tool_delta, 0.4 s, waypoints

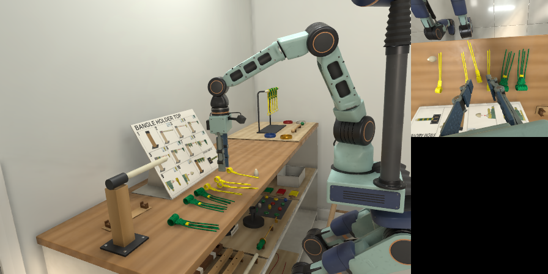R 42 326 1031, 0 100 1, -30 0 -95, 40. Base. Camera 423, -2 21 98, 100 8 0

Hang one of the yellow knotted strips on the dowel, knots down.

R500500535500500500500 B500500500
